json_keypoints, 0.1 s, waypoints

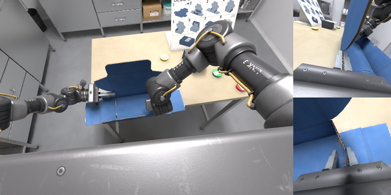R 437 -83 878, 49 2 -87, 4 -100 0, 31. L 494 136 906, 6 -98 -17, -100 -6 1, 3. Base. Head -6 63. Camera 112 -8 1580, 45 -4 -89, -10 -100 0
{"right": {"points": [377.9, -85.3, 982.1, 436.2, -57.8, 877.7, 438.3, -108.2, 877.8]}, "left": {"points": [486.9, 253.7, 926.1, 482.3, 134.9, 906.0, 504.9, 136.3, 905.8]}, "base": [0.0, 0.0, 0.000], "head": [-0.098, 1.101]}

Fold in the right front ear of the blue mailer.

{"right": {"points": [385.7, -84.4, 979.6, 447.3, -71.2, 876.9, 448.2, -91.2, 876.8]}, "left": {"points": [486.8, 252.9, 925.2, 483.2, 134.3, 904.7, 503.2, 135.4, 904.5]}}
